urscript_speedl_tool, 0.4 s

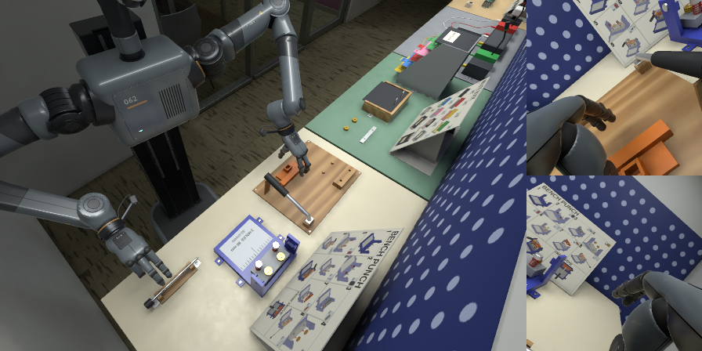R -266 735 224, 37 87 -33, 65 -50 -58, 96, tips 17 -13 122, 29 106 123, 6 107 125, -13 40 67. L 145 810 658, 0 100 0, -74 0 67, 96, tips 17 12 122, 29 -106 123, 6 -106 125, -13 -41 66. Base. Camera 874, 3 80 59, 100 -4 0

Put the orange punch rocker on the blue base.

speedl(in_tool([0.000, 0.000, 0.000, 0.00, 0.00, 0.00]), a=5) # right
rq_move(0) # right
set_thumb([0.000, 0.000, 0.000]) # right
set_index([0.000, 0.000, 0.000]) # right
set_middle([0.000, 0.000, 0.000]) # right
set_ring([0.000, 0.000, 0.000]) # right
speedl(in_tool([0.000, -0.001, 0.011, 0.00, 0.00, 0.00]), a=5) # left
rq_move(0) # left
set_thumb([0.000, -0.012, 0.004]) # left
set_index([-0.002, 0.010, 0.004]) # left
set_middle([0.000, 0.000, 0.000]) # left
set_ring([0.000, 0.000, 0.000]) # left
set_base([0.000, 0.000, 0.000])
